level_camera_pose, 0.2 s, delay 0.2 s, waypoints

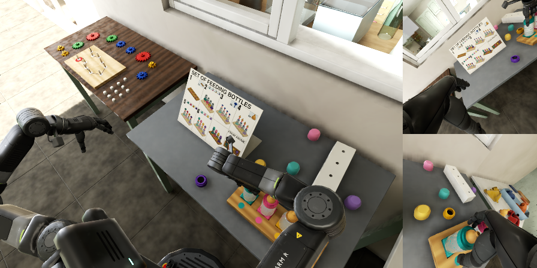R 107 832 351, 0 100 0, 99 0 -16, 71, tips 15 4 124, 24 90 126, 6 89 126, -10 41 61, -22 40 56. L -462 681 492, 1 100 0, -72 0 -69, 96, tips 15 12 123, 21 -106 124, 4 -106 125, -13 -107 122, -28 -104 102. Base. Camera 974, -8 81 58, 100 10 0
R527708338500600500599500484071t500500500i500500500m500500500r500500500l500500500 L385670373501600500428500431096t500500500i500500500m500500500r500500500l500500500 B500500500

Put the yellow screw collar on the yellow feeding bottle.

R528692338500600500595500530072t500499500i500501500m500501500r500500504l500500503 L385670373500600500428500431096
